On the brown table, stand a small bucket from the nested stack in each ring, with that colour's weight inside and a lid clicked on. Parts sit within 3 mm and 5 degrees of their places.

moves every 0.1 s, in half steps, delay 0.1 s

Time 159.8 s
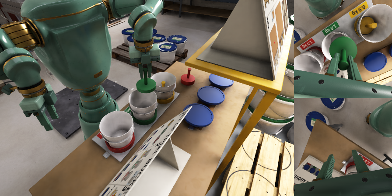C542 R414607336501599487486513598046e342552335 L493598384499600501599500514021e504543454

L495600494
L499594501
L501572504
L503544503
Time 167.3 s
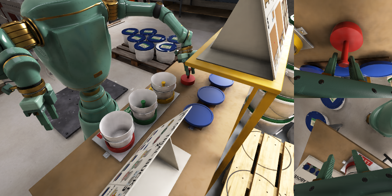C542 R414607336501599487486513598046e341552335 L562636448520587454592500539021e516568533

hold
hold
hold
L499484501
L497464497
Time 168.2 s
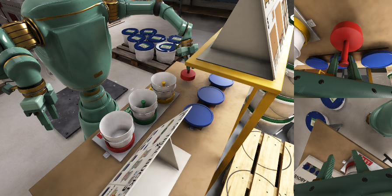C542 R414607336501599487486513598046e341552335 L559619444519586453593500537021e516563534

L461390460500506500500
L459398454500506500500e511462474
L450408445499508499500e513464464
L438424434499510499500e514468458
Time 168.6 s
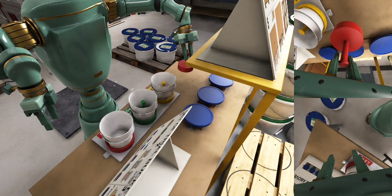C542 R414607336501599487486513598046e341552335 L550600434517586453594499533021e519556529

L429448427500510500500e516476446
L426468424500512500500e515482438
L425482422500512500500e512484435
L422486422499512499500e509486430
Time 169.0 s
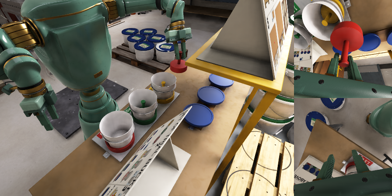C542 R414607336501599487486513598046e341552335 L535594418513587452597500525021e522552516

L422484422499512499500e507488424
L423484424500512500500e503488422
L423486424500512500500e497486416
L423486424500512500500e493486417
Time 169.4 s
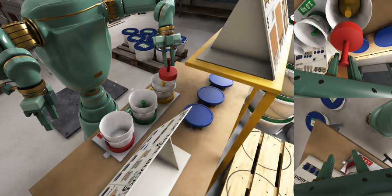C542 R414607336501599487486513598046e341552335 L519593400509587451599499517021e522550499

L422488425500512500500e488488414
L423486424500512500500e482488414
L423486424499512499500e476490414
L425486425499512499500e472490418
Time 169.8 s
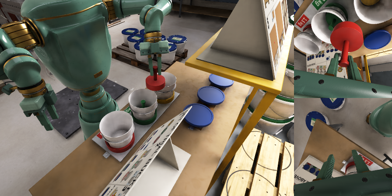C542 R414607336501599487486513598046e342552335 L503593383504587451600499508021e519549480

L425486425499512501500e466492417
L425486425499510501500e459494416
L425486425499510499500e453494418
L425486425499512499500e446496419
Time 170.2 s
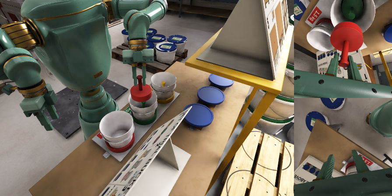C542 R414607336501599487486513598046e342552335 L487592366500587450600500500021e510548462

L425484425500512500500e439498420
L426488427500512500500e433502423
L429506430499510499500e430512428
L438526437497510500500e435524440
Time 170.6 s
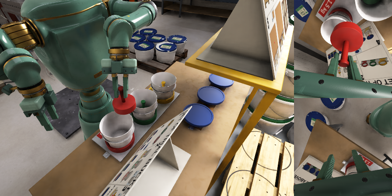C542 R414607336501599487486513598046e342552335 L471593349496587451600499491021e496550445

L460558461e458540462
L484584485e481550482
L499596501e496554496
L501590507500502500500e499552501
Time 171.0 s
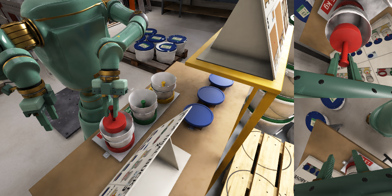C542 R414607336501599487486513598046e341552335 L465611343494587450599500488021e489560440

L501566507e497538500
L500538506e499522501
L500512506e501508501
hold
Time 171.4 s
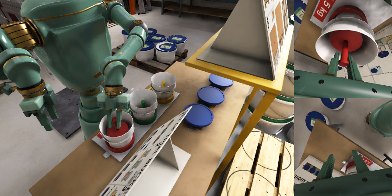C542 R414607336501599487486513598046e341552335 L465622343494587450599500487021e488567440

hold
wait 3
L500490506
L500490508
hold
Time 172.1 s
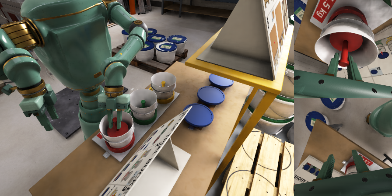C542 R414607336501599487486513598046e341552335 L465622343494587450599500488021e489567440

L498488504
hold
hold
L499504501
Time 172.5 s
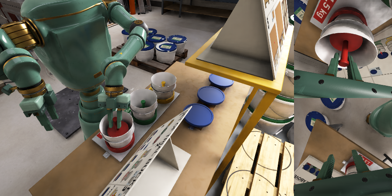C542 R414607336501599487486513598046e341552335 L465622344494587450599500487021e489567440

L499520501
L499532501
L499532501
L500526503
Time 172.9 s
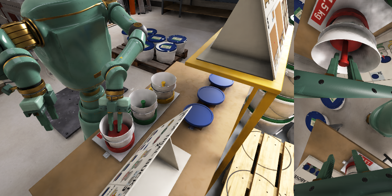C542 R414607336501599487486513598046e341552335 L465629343494587450599500487021e487572440

L499524501500500500519
L497510503
hold
hold
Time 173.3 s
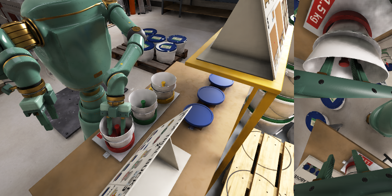C542 R414607337501599487486513598046e341552335 L465633343494586450599500487040e486574439

L501502501
hold
hold
hold
hold
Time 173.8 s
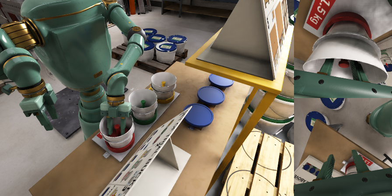C542 R414607336501599487486513598046e341552335 L465633343494587450599500487040e486574439

L500500500
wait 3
L500482500
L500462500
L504434504500500497500e517456501
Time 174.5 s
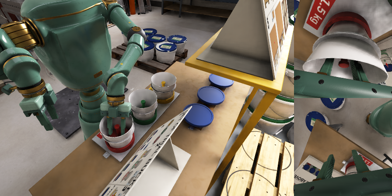C542 R414607336501599487486513598046e341552335 L465631343494587450599500487040e487572439

L512416511500500497492e525442507
L538430533500500492500
L564456556501502483500
L580480571501504477500
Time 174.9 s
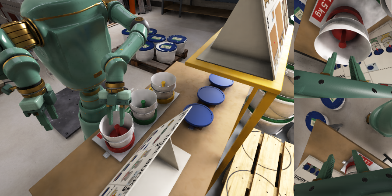C542 R414607336501599487486513598046e341552335 L471617348498587450599495487032e496561445

L585492574501504477500
L585496577501502477500
L587498578501502477500
L585498577501504477500e550480573
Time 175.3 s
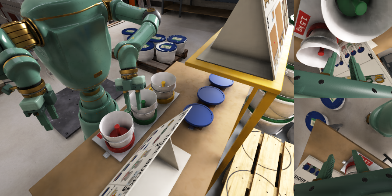C542 R414607336501599487486513598046e341552335 L488615363512586450596478485032e509558460

L585498577501504477500
L585498577503502476500
L585498577503502476500
L587496575501502477500
